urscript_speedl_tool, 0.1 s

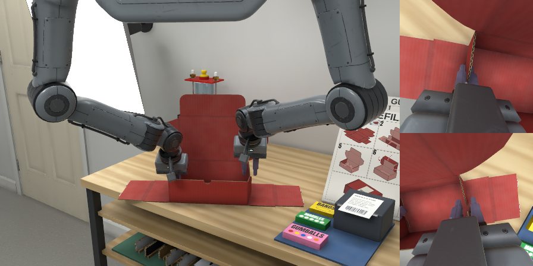R 144 508 1219, 5 92 40, 99 0 -12, 22. L -90 568 1254, 6 91 42, 99 0 -13, 7. Base. Camera 588, -1 30 95, 100 2 0

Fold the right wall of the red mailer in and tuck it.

speedl(in_tool([-0.016, 0.165, -0.092, -0.05, -0.43, 0.03]), a=5) # right
rq_move(217) # right
speedl(in_tool([0.000, 0.000, 0.000, 0.00, 0.00, 0.00]), a=5) # left
rq_move(243) # left
set_base([0.000, 0.000, 0.00])
